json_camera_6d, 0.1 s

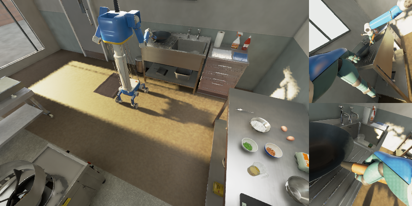R 2 -1086 2202, 1 25 97, 97 25 -8, 0, tips 15 40 122, 21 48 124, 5 39 120. L -575 -1114 2150, 47 48 74, -83 52 19, 96, tips 15 12 123, 21 -106 124, 4 -106 125. Base. Camera 1724, -2 -67 -75
{"right": {"position": [0.002, -1.086, 2.202], "rotation": [0.261, -0.936, 0.238, 0.965, 0.250, -0.075], "gripper": 0.000, "thumb": [0.015, 0.040, 0.122], "index": [0.021, 0.048, 0.124], "middle": [0.005, 0.039, 0.120]}, "left": {"position": [-0.575, -1.114, 2.150], "rotation": [0.290, 0.707, -0.646, -0.832, 0.519, 0.195], "gripper": 0.096, "thumb": [0.015, 0.012, 0.123], "index": [0.021, -0.106, 0.124], "middle": [0.004, -0.106, 0.125]}, "base": [0.000, 0.000, 0.000]}

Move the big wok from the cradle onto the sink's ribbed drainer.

{"right": {"position": [0.001, -1.084, 2.203], "rotation": [0.269, -0.924, 0.271, 0.963, 0.259, -0.071], "gripper": 0.000, "thumb": [0.016, 0.053, 0.118], "index": [0.019, 0.031, 0.116], "middle": [0.005, 0.037, 0.119]}, "left": {"position": [-0.575, -1.113, 2.150], "rotation": [0.290, 0.708, -0.645, -0.832, 0.519, 0.196], "gripper": 0.096, "thumb": [0.015, 0.012, 0.123], "index": [0.021, -0.106, 0.124], "middle": [0.004, -0.106, 0.125]}, "base": [0.000, 0.000, 0.000]}
